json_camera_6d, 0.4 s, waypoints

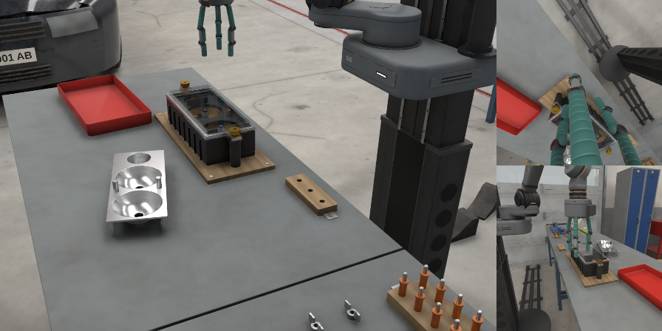R -89 -341 1629, 1 88 47, 88 -23 42, 72. Base. Camera 667, 0 -88 -48
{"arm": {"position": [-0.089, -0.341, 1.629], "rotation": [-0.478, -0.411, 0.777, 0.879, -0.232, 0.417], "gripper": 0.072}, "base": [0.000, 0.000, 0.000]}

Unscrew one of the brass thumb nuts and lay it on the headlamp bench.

{"arm": {"position": [-0.134, -0.309, 1.606], "rotation": [0.364, -0.442, 0.820, 0.931, 0.175, -0.319], "gripper": 0.035}, "base": [0.000, 0.000, 0.000]}
